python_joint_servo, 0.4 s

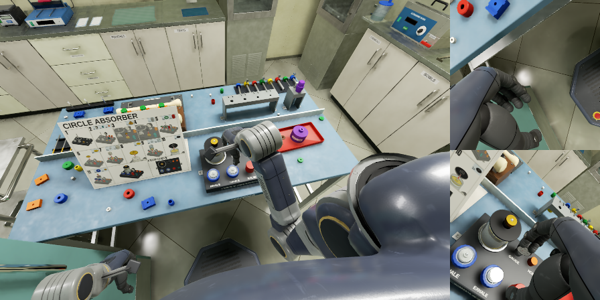R joints -5 9 -10 131 -8 -103 11, 391 -142 244, 0 0 -100, 100 1 0, 58, tips 15 10 124, 24 83 125, 6 83 125, -10 40 66, -22 39 59. L joints -26 -51 26 133 19 -76 7, 157 252 93, -47 0 -88, -88 0 47, 40, tips 15 -19 124, 21 -75 125, 4 -74 126, -12 -75 122, -27 -77 109. Torso joints 739. Base. Head -18 56. Camera 98 -22 738, 53 -17 -83, -31 -95 0
right.servo_j([-0.089, 0.151, -0.182, 2.287, -0.140, -1.806, 0.194])
right.gripper.move(0.058)
right.move_thumb(0.015, 0.010, 0.124)
right.move_index(0.024, 0.083, 0.125)
right.move_middle(0.006, 0.083, 0.125)
right.move_ring(-0.010, 0.040, 0.066)
right.move_little(-0.022, 0.039, 0.059)
left.servo_j([-0.448, -0.897, 0.462, 2.323, 0.337, -1.328, 0.121])
left.gripper.move(0.040)
left.move_thumb(0.015, -0.019, 0.124)
left.move_index(0.021, -0.075, 0.125)
left.move_middle(0.004, -0.074, 0.126)
left.move_ring(-0.012, -0.075, 0.122)
left.move_little(-0.027, -0.077, 0.109)
torso.move(0.739)
base.move(0.000, 0.000, 0.000)
head.move(-0.319, 0.983)

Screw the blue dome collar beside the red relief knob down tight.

finish()
